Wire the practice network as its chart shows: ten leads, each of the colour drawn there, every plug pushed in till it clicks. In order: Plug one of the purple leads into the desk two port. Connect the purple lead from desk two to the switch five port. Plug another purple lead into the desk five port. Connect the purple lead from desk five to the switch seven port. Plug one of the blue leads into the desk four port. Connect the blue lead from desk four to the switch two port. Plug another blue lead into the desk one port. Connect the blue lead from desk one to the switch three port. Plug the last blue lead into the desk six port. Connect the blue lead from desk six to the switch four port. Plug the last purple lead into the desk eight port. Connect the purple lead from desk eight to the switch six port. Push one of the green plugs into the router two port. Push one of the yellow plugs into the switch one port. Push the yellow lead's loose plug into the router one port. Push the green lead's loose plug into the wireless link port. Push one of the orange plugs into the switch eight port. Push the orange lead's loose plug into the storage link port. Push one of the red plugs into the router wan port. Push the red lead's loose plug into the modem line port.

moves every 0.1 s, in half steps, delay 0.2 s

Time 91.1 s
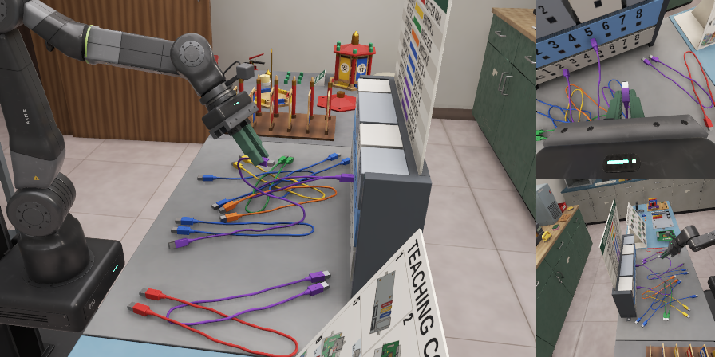C529 R498603460557579477462500407013e376535484

R526480519500480500500
R513490512
R503496505500498500500
hold
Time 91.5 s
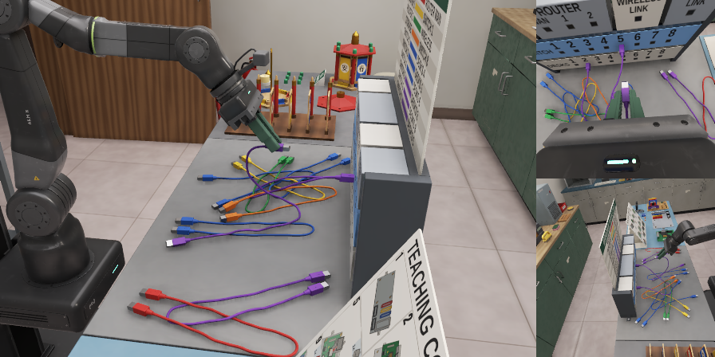C529 R505599465561579491486500401013e379535484

hold
hold
hold
hold
